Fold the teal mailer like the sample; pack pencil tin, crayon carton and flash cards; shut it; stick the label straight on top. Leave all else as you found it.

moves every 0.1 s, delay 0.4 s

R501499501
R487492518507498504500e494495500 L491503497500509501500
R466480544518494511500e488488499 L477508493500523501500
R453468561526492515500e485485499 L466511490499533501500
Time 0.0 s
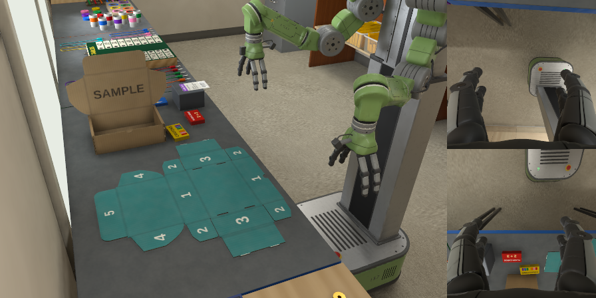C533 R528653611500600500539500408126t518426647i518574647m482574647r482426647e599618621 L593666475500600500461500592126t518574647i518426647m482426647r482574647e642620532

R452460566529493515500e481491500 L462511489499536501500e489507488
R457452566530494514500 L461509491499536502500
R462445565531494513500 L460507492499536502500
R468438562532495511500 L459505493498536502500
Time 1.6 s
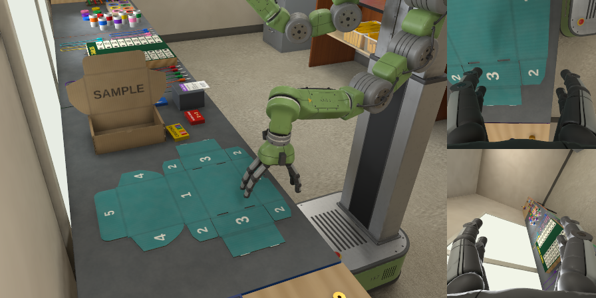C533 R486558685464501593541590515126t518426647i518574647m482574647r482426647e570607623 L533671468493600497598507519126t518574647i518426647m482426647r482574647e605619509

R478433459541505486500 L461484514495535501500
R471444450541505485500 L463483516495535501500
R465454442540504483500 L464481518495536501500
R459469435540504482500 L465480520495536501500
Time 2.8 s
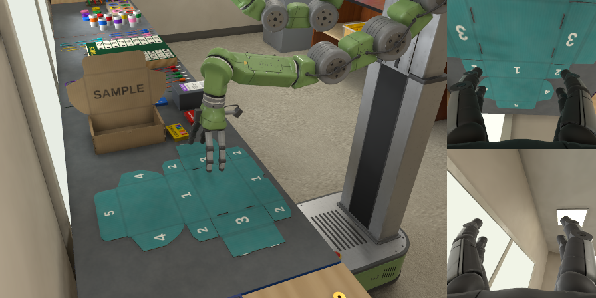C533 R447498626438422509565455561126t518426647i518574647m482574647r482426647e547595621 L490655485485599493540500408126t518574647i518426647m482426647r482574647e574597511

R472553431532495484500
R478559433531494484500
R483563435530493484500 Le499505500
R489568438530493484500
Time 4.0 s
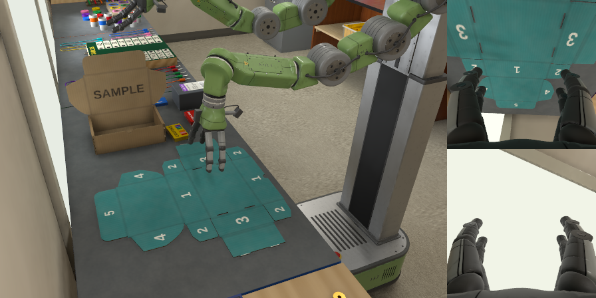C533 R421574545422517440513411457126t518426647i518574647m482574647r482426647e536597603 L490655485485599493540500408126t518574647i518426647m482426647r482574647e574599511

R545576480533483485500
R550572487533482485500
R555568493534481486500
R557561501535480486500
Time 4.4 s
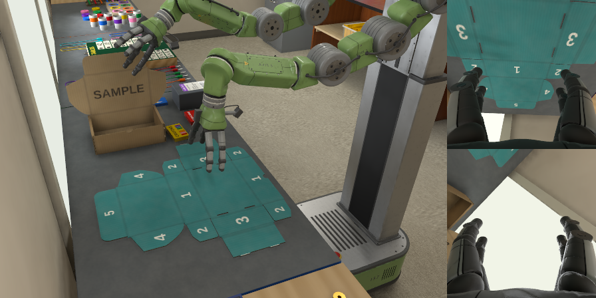C533 R433608530441558444510436424126t518426647i518574647m482574647r482426647e538595595 L490655484484599493540500408126t518574647i518426647m482426647r482574647e574599511

R558554508535479486500
R543536509526484490500
R522516506512492495500
hold
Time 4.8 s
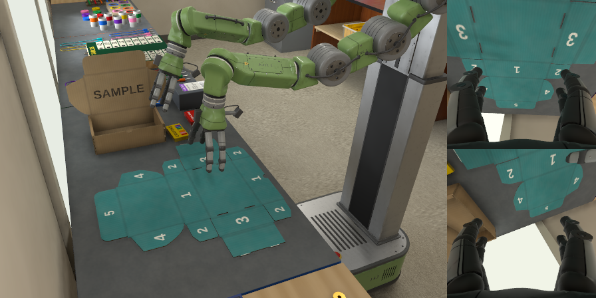C533 R455639526468589468524475406126t518426647i518574647m482574647r482426647e541594587 L490655484485599493540500408126t518574647i518426647m482426647r482574647e574599511

R501499502500500499500
hold
hold
hold
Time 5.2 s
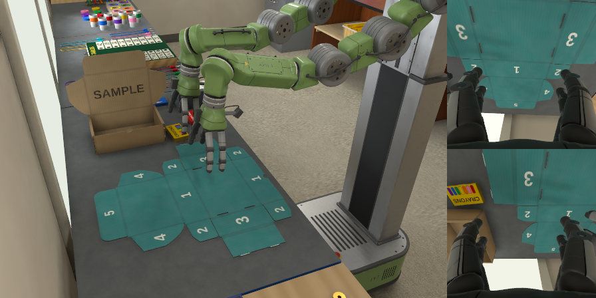C533 R469652529482598492540500408126t518426647i518574647m482574647r482426647e544593580 L490655484484599493540500408126t518574647i518426647m482426647r482574647e574599511

hold
R503498501 L503498501
R503498501
hold
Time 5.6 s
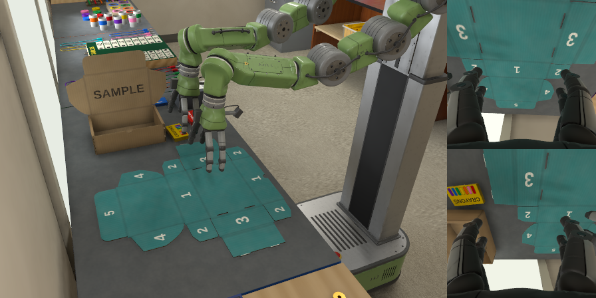C533 R469652529483598492540500408126t518426647i518574647m482574647r482426647e543592580 L490655484484599493540500408126t518574647i518426647m482426647r482574647e574599511

hold
hold
B499501500
B496508499
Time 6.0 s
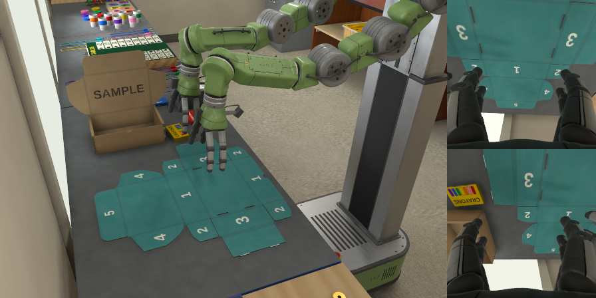C533 R469652529483598492540499408126t518426647i518574647m482574647r482426647e544593580 L490654484484599493540500408126t518574647i518426647m482426647r482574647e574599511

B489519498
B482533496
B476543495
B472551494
B470554494
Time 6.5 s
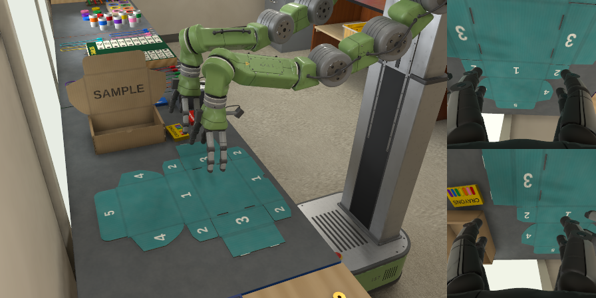C533 R470652529483598492540499408126t518426647i518574647m482574647r482426647e544593579 L491655484485599493540500408126t518574647i518426647m482426647r482574647e575599510

B471553494
B473548494
B478540495
B484529496
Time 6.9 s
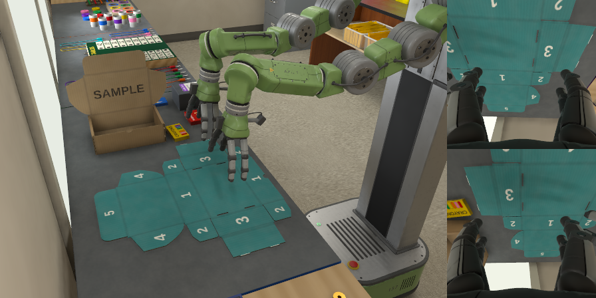C533 R487652517482598492538499408126t518426647i518574647m482574647r482426647e560593569 L507654472484599494539500408126t518574647i518426647m482426647r482574647e589599499

B491517498
hold
hold
hold
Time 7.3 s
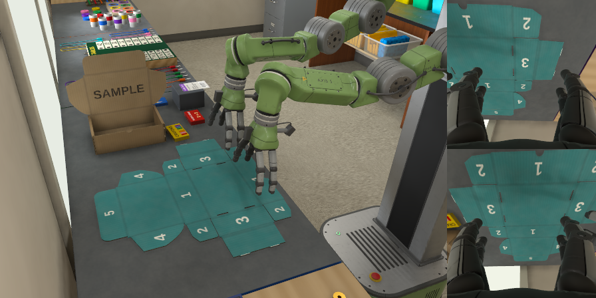C533 R504652506482598493537500407126t518426647i518574647m482574647r482426647e578592556 L523654461484599494537501407126t518574647i518426647m482426647r482574647e606599486

hold
hold
hold
hold
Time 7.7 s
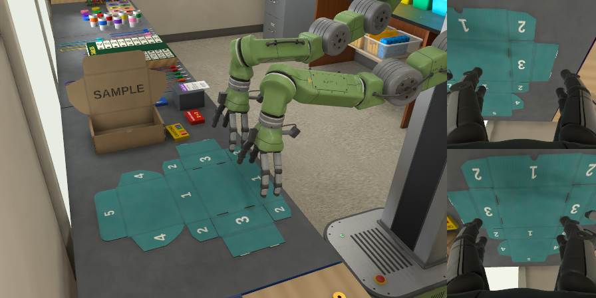C533 R505652505483598492537499407126t518426647i518574647m482574647r482426647e581592553 L524655460484599494537500407126t518574647i518426647m482426647r482574647e609598483

hold
hold
hold
hold
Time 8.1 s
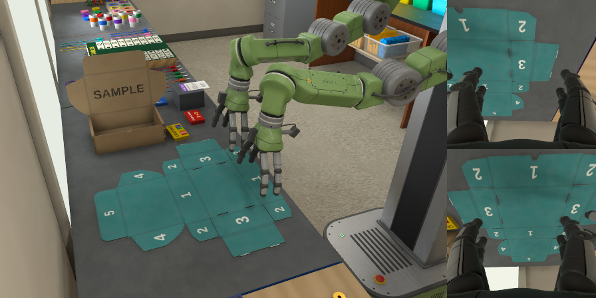C533 R506652505482598492537500407126t518426647i518574647m482574647r482426647e581593553 L525654459484599494537500407126t518574647i518426647m482426647r482574647e610599483

R502503501e498503499 L502503501e498503499
R502511500e498511499 L502511500e498511499
R502520501e498518499 L502520500e498518499
R501523501e498520499 L501523500e498520499
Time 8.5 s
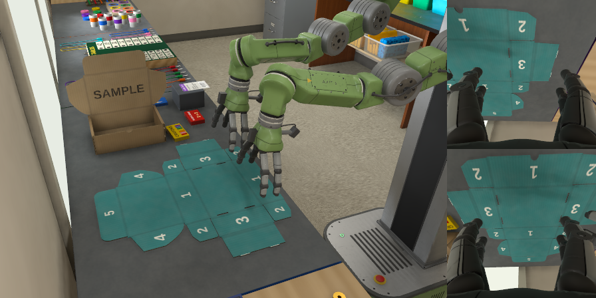C533 R505652505483598492537499407126t518426647i518574647m482574647r482426647e581593553 L524655460484599494537500407126t518574647i518426647m482426647r482574647e610599483

R501522501e498520499 L501522501e498520499
R501516501e498517499 L501516501e498517500
R502507501 L501507501
hold
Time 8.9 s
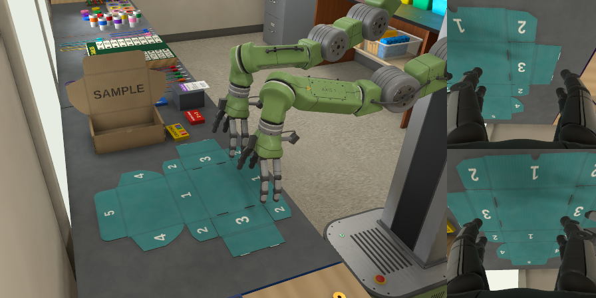C533 R506658505482598492537499407126t518426647i518574647m482574647r482426647e581597553 L525661459484599494537500407126t518574647i518426647m482426647r482574647e610604483

L502498501
hold
hold
R501516502 L501516502
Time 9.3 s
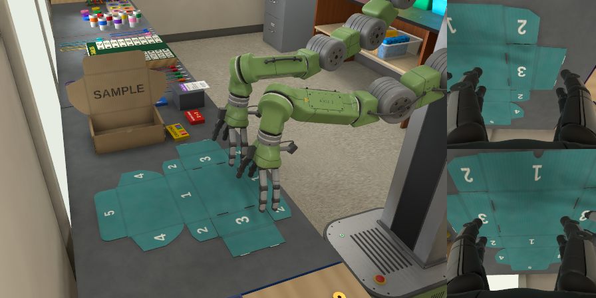C533 R505664505482598492537499407126t518426647i518574647m482574647r482426647e581605553 L524666459484599494537500407126t518574647i518426647m482426647r482574647e610611483

R502533504501500499500 L502531504
R503542505 L502538505
R503539504500499499500 L501533505
R503530503500499500500 L501525503
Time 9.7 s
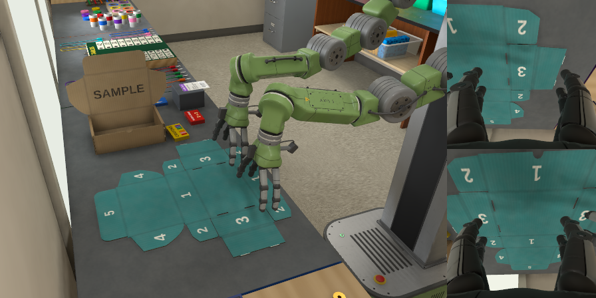C533 R506664505482598492537499407126t518426647i518574647m482574647r482426647e581605553 L525667460484599494537500407126t518574647i518426647m482426647r482574647e610611483

R502520502 L502519502499499501500
R502516501 L502515501
R502514501 L502513501
R502508501 L502508500
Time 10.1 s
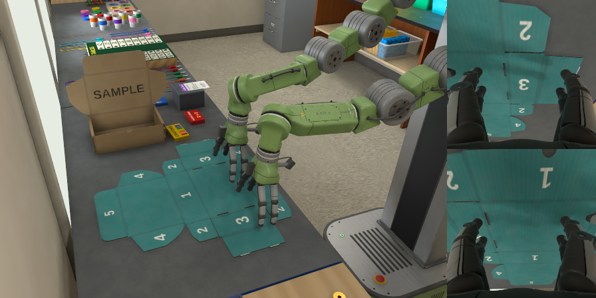C533 R506681506485599493537500407126t518426647i518574647m482574647r482426647e580607553 L525682461485599494537500407126t518574647i518426647m482426647r482574647e610613484

R503504502
hold
hold
R509506503501500498500 L509506502501501498500
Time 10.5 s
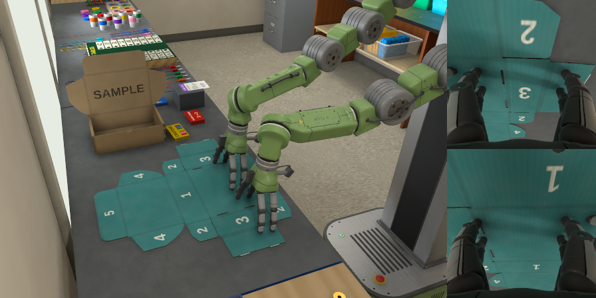C533 R506687506484598493538500407126t519426646i518574646m482574647r482426647e579605552 L524687461484598493538500407126t519575646i518425646m482426647r482574647e609613484

R517507505502501495500 L517508504502501496500
R530508508503501492500 L530509506503501492500i500502501
R541508510504500490500i500498501 L540509508504500489500t501498501
R549507512505500488500t502501501 L548508510505500487500
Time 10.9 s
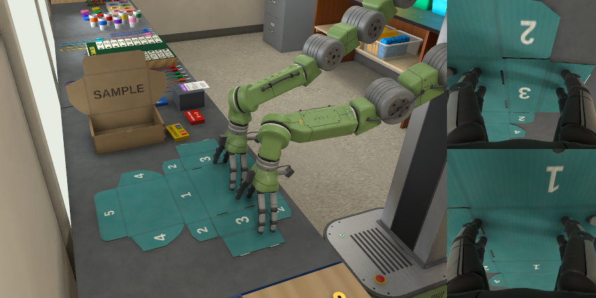C533 R506688506484598493537500407126t518426646i518575646m482574647r482426647e578605552 L525687461484598493538500407126t518574646i518425646m482426647r482574647e609613484

R551507513506500486500t502502501 L551507511506500487500i500504502
R549505512506501486500 L549506510506500487500t501498501
R544505511505501487500t501503501 L544505509505500487500i500504501
R535505509504500489500i500498501e510508503 L535505507504501489500i500503501
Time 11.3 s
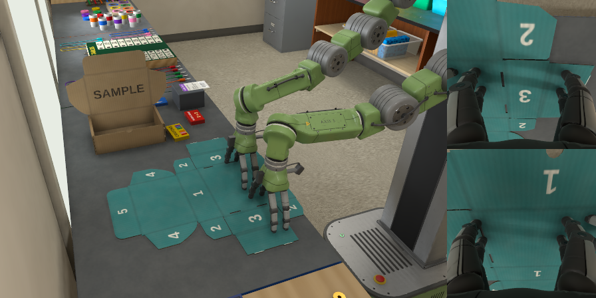C533 R518688509494600497537500407126t517425646i518575646m482574647r482426647e583610553 L536688464495600497537499407126t518575646i518424646m482426647r482574647e613617485

R525505507503500492500t499500500i500499500m500498501 L525506505503501492500t500501500i500500499
Ri500501500r500502501 Li500498499m500502501r500498501
R504506503r500503501 L505506501502500496500t500501499m500503501
Rm500497501
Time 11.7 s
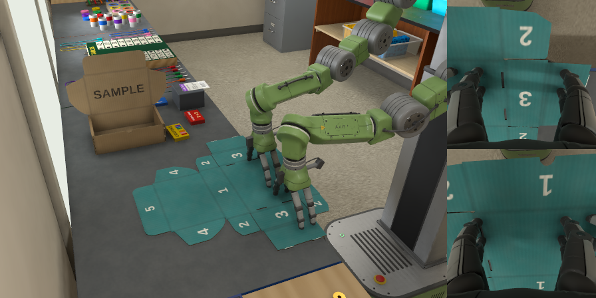C533 R536688513510599504536500407126t519427647i518574647m482575646r482424646e591615556 L554688468510599504537500407126t519573647i518428647m482425646r482575646e622624486

hold
Rr500504502 Lm500504502
Rm500496502 Lr500497501
L503504499501500499500t500497500i500503500m500506501r500495501
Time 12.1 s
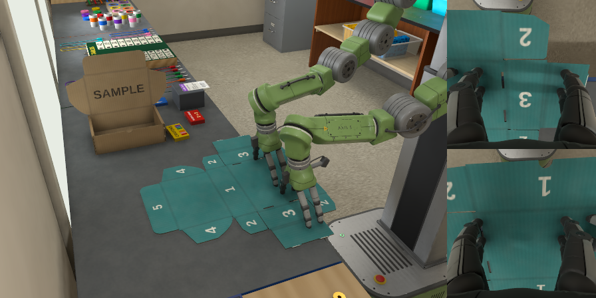C533 R540688514514599505536500407126t518427647i518574647m482576646r482424646e592617556 L558688469515599506536500407126t519574647i518427647m482425646r482575646e623624486

Rm500495502r500505502 L498488495502499503500t500491500i500509500m500511501r500490501
Rm500495502r500505502 L490471490503498508500t500488500i500512500m500513501r500486501e504498493
L478463486504498513500t500489500i500511500m500512500r500488500e500495489
L470468484506498516500t500492500i500511500m500511500r500489500e496492486
R504506503499500503500m500494503r500506503e499501499 L464474482508498517500t500494500i500511500m500511500r500489500e492491483
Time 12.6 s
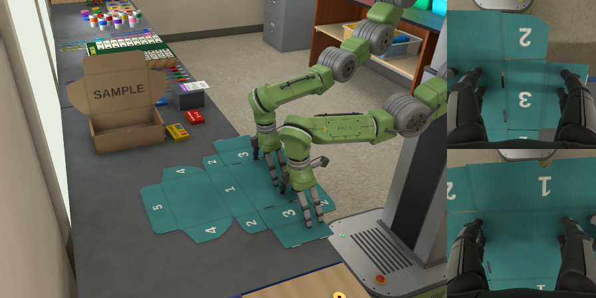C533 R540688514514599505536500407126t518427647i518574647m482576646r482425646e592616556 L558687469514599506536500407126t519572646i518428647m482426646r482574646e623624486

R505506503497500509500e521518512 L461480481508498518500t500496500i500511500m500511500r500489500e494494488
R506506504495500512500 L463491480509497519500t500495500i500504500m500504500r500496500e494493481
R506506504495500513500m500494502r500506502 L465502479510496518500t500493500i500504500m500504500r500496500
R506505503495500512500t500499500m500494502r500506502 L466509479511495518500t500498500m500501500r500499500
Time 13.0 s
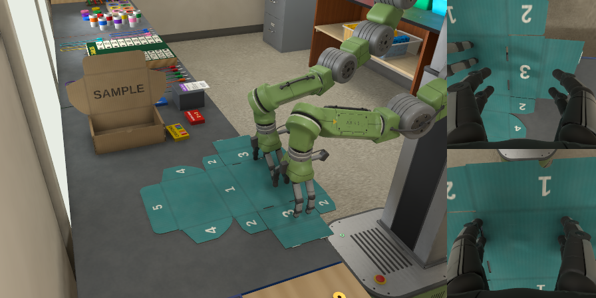C533 R540688514514599505536500407126t518427647i518574647m482575646r482425646e592617556 L547674463494599513538514409100t519559647i518443647m482442647r482558647e623622482

R506505503495500512500i500499500 L469514482509495517500t500494500i500516499m500516499r500484499
R505506504495500513500t501500500 L480520488506497511500t500501500i500501500m500501500r500499500
R505506504495499513500 L491523495502498506500t500498500i500501500m500501500r500499500
R505505504495499513500t501501500i500499500m500498500r500503501 L498517500t500498500i500494500m500494500r500506500
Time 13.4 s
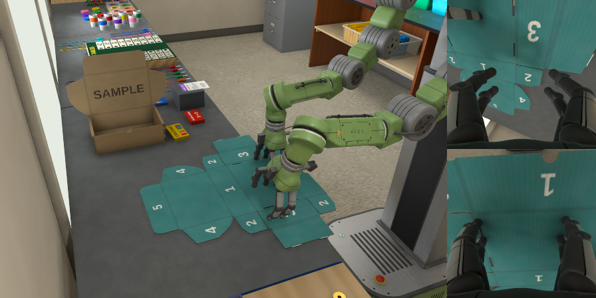C533 R540688514496600498536500407126t518426647i518575647m482573647r482426647e602625562 L531671454469592525536536414086t519552647i518450647m482450647r482551647e620619474

R505505504495500512500m500499500 L500508503
R504505504496500508500r500502500 L498500508
Rm500501500r500501500 L496498515
R501504502 L494497518i500499500
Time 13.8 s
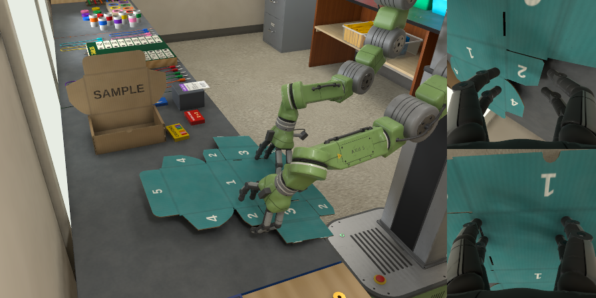C533 R541688514477597491536500407126t518425646i518575646m482572648r482428648e613632569 L523680450456584531533547418080t519551647i518455647m482454647r482546647e617616468

Rr500500499 L494497517
Rt500502501i500498501m500501500r500499500 L497498511
Rm500502499
Rr500499500
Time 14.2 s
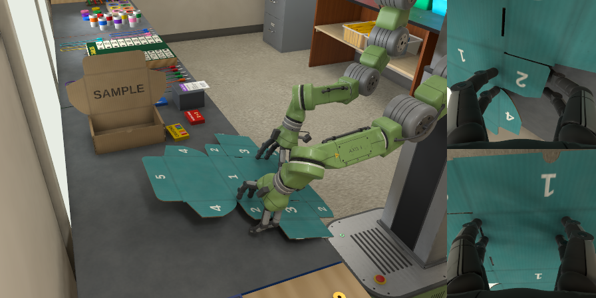C533 R542689515468594487536500407126t518425646i518575646m482572647r482429647e620636574 L521680454456584530533547418079t519548647i518453646m482452647r482548647e617617469

hold
Ri500497501m500502499r500499500
R501503502m500502499r500498500
Rm500502499 L500500502
Rr500498499 L499500502
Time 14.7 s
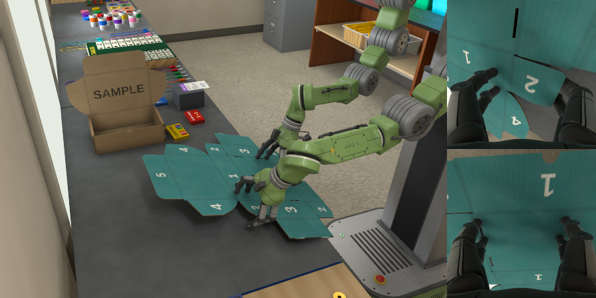C533 R542689515468594487537500407126t518426647i518575646m482572647r482428647e620636574 L520679457456584530533547418080t519548647i518452647m482452647r482548647e617618472

hold
hold
Rm500499501
Rt500503501 Lt500499500
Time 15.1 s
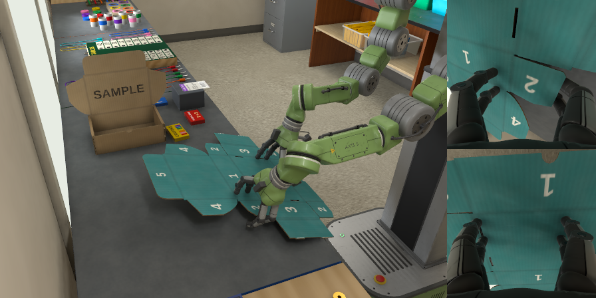C533 R542689515468594487537500407126t518425646i518574646m482574646r482427647e620636574 L520679457456584530533547418080t519548647i518452647m482452647r482548647e617618472

R500503502501500496500 L500496504499500500500i500506500m500505500r500495500
R499503501504500489500r500498499 L499491510497500500500t500499500i500511500m500511500r500489500
R497503500506500484500m500499500 L496488517496499500500t499500500i500512500m500512500r500488500
R497503500506500482500 L493487522497499499500t500499500i500511500m500512500r500488500
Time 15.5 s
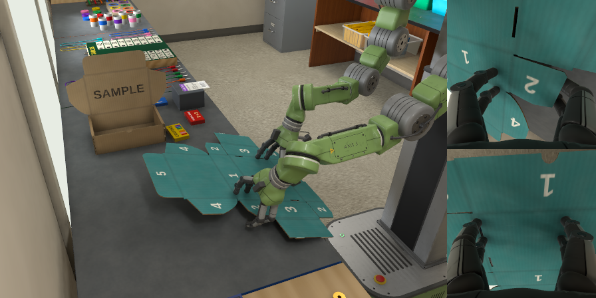C533 R542689515468594487536500407126t518425646i518574646m482575646r482426647e620636574 L520679457456584530533547418080t519548647i518452647m482452647r482548647e617617472

R497503501507500482500 L491491524498500499500t500495500i500504500m500504500r500496500
R497504501507500483500t501504501 L490495527t500481498i500520495m500520495r500479495
R497504501507500482500i500499501r500500501 L489501529t500468494i500536487m500535487r500461487
R498504501507500482500 L489507528t500467491i500541482m500541482r500455481
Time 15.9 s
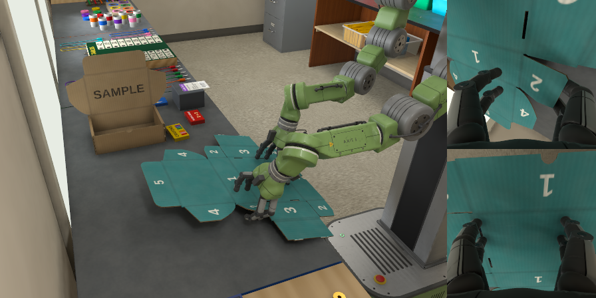C533 R541689514480598492536500407126t518425646i518574647m482574647r482425646e613632569 L519676460455585527533544417072t518548647i518461647m482460647r482540647e618619474

R499504501505500486500m500498501r500501501 L491515525t500482495i500521491m500521491r500477491
R501505502503500492500t499499500i500501500r500502501 L492521521t500513505i500473510m500474509r500526509
Rt499497499i500501499 L505513510501501498500t500520508i500466514
Rr500503501 L525492494502503493500t500519506
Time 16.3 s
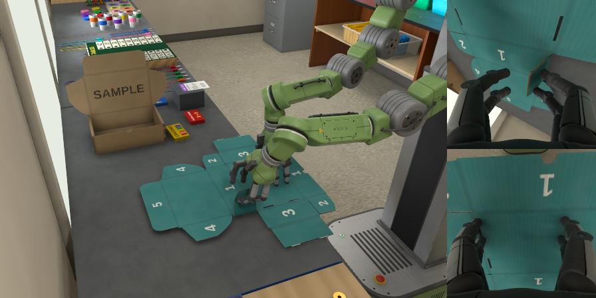C533 R540688514504600501536500407126t519427647i518573647m482575646r482424646e599622560 L515674471456586526534542416037t518533645i518480643m482480643r482522643e615618480

Rr500503501 L542481482504505491500t500511502r500511502
Rm500497502r500503501 L550484479505505491500t500505500
Rr500504501 L555493479506505490500t500498499
L555497480506505490500t500496499
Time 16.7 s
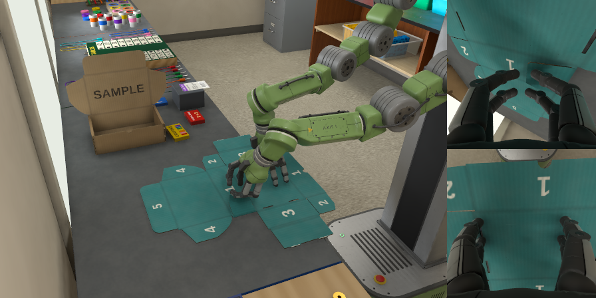C533 R540688514516599506536500407126t519428647i518573647m482575646r482424646e591615556 L513681479458587527534542416030t518527646i518481644m482479644r482521644e613618483

Rr500505502 L556500484506505492500t500496499
L557502490505505493500
Rm500496501 L558504495504504494500
Rr500506502 L558505499503503494500t500499500
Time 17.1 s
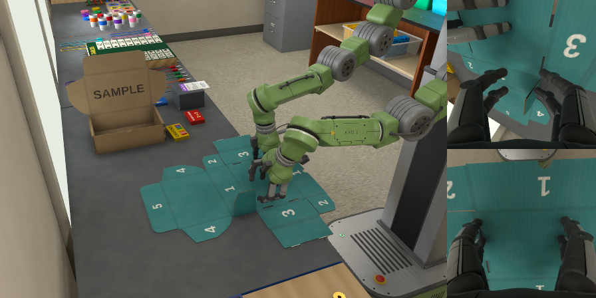C533 R540688514515599506536500407126t518426646i518574647m482575646r482424646e591615556 L533675472470589534534543417052t518537647i518468647m482468646r482532646e623623479

L558507501503503494500
Rr500507503 L557509501503503495500
L543521500502503496500
Rr500508504 L518540499
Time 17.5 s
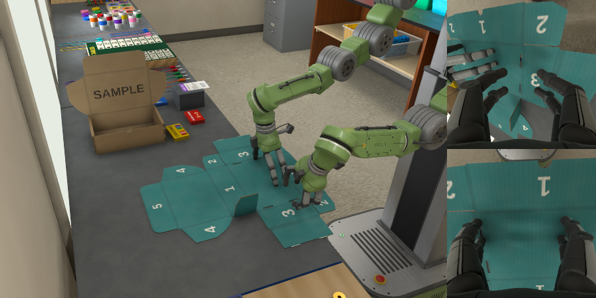C533 R540688514515599505536499407126t518426646i518574647m482575647r482424646e591615556 L556676467481589542533546418048t518533646i518468647m482468646r482532646e636629478

Rm500495502 L498541506501501498500
L489520519
Rr500509503 L489499525
L492485521498500500500
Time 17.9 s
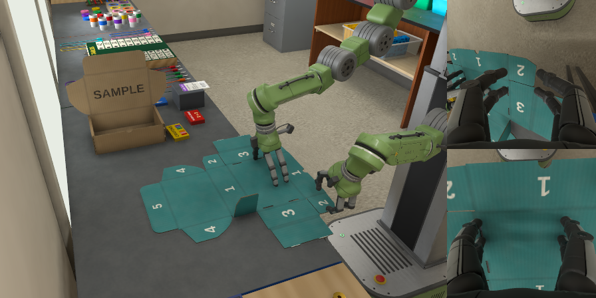C533 R540688514515599505536500407126t518426646i518574647m482575646r482424646e591615556 L579680468487588545533547418048t518532647i518468647m482468646r482532646e650634483

L494477515
Rr500510503 L494471514498500499500
Rm500494502 L492471517
L491474522498500499500t500498500
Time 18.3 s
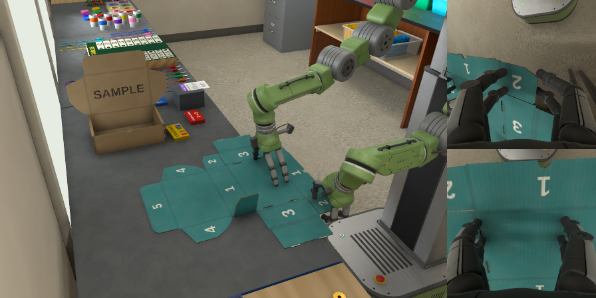C533 R540688514515599506536500407126t518426646i518574647m482575646r482424646e591615556 L576690474489588546533547418048t518532647i518468647m482468646r482532646e649637484

Rm500494503r500511504 L489481527
Rm500493503 L488489531
L487498532
Rr500511504 L488507531500500500500t501498500
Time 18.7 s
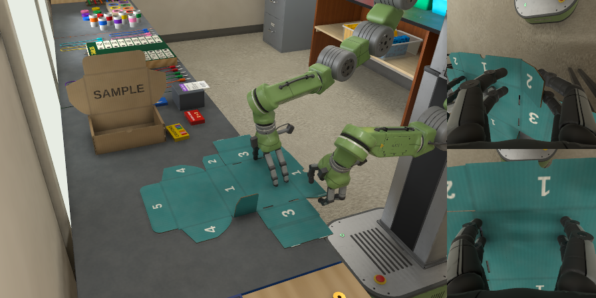C533 R540688514515599506536500407126t518426646i518574647m482575646r482424646e591615556 L573680480490590543534544417049t518533647i518468647m482468646r482532646e648633487

L489516528r500498500
Rm500492503r500512504 L492524523t500500499
Rr500512505 L494522515t500501500
L498512507r500498500
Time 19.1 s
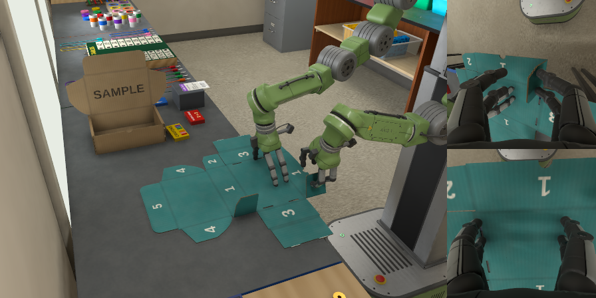C533 R540688514515599506536500407126t518426646i518574647m482575646r482425646e591615556 L568675492490590542534542416048t518532647i518468647m482468646r482533647e646632490

Rr500513505
Rm500491503 Lr500500501
hold
L508492495498499502500r500501501
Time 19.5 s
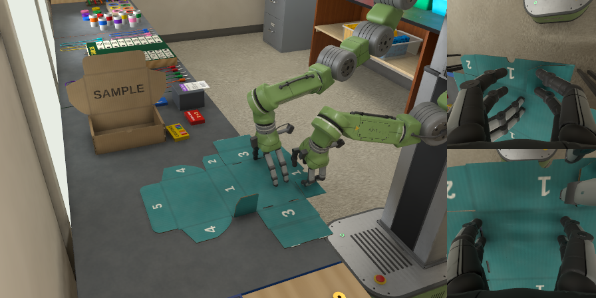C533 R540688514515599506536500407126t518426646i518574647m482575646r482425646e591615556 L565683501491590542534542416047t519531646i518468647m482468646r482531646e645634493

Rr500514504 L520474485493496507500
L531465477488492512500r500502501
L538470473484489515500
Rm500490503 L540482472481487516500r500501500
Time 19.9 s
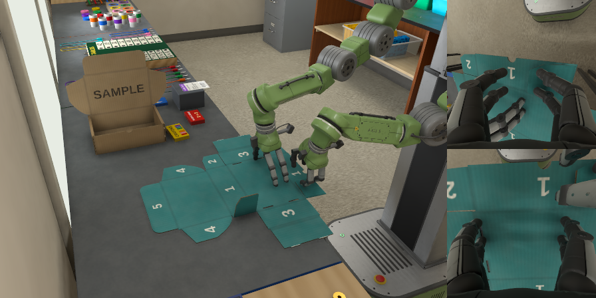C533 R540688514515599506536500407126t518426646i518574647m482575646r482425646e591615556 L564683502490591541534542416048t519532647i518468647m482468646r482530646e645634493

L539491472479485516500
R503507502 L534501472479486516500
R503508502m500490504r500514505 L525510473478487517500
R502509502r500515505 L513523472477488518500
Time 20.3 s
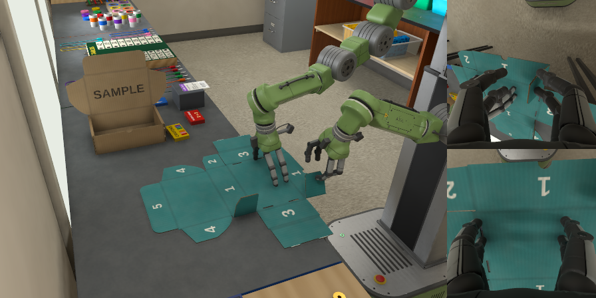C533 R540688514515599506536500407126t518426646i518574647m482575646r482425646e591615556 L575672493472593525537534414048t519532647i518468647m482468646r482532647e663637497

Rm500489504 L500535471477490519500
R502510503m500489504 L491542471477492519500
R502511502 L488544474478493518500
L487545478480494516500
